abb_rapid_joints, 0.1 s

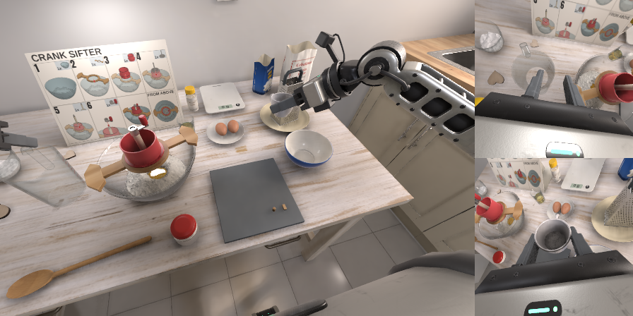R joints 29 63 -23 115 -102 59 2, 492 -246 228, 57 48 -67, 55 -82 -13, 58. L joints 40 69 -34 113 -121 70 30, 511 340 228, 62 -6 -78, -9 -100 0, 40. Torso joints 470. Base. Head -16 50. Camera 114 -21 519, 62 -17 -76, -27 -96 0
T_ROB_R: MoveAbsJ [28.5,63.4,-22.6,114.8,-102.4,59.1,2.5], vmax, fine, tool0;
T_ROB_R: g_MoveTo 57.9;
T_ROB_L: MoveAbsJ [40.5,68.7,-33.7,113.1,-120.6,70.3,30.2], vmax, fine, tool0;
T_ROB_L: g_MoveTo 39.8;
Set_torso [470.4];
Set_base [0.0,0.0,0.0];
Set_head [-15.7,49.9];

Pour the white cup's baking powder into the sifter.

T_ROB_R: MoveAbsJ [33.9,56.6,-27.8,117.8,-107.4,64.1,8.7], vmax, fine, tool0;
T_ROB_R: g_MoveTo 48.1;
T_ROB_L: MoveAbsJ [40.4,68.8,-33.7,113.1,-120.5,70.1,30.2], vmax, fine, tool0;
Set_base [-0.1,-0.1,0.0];
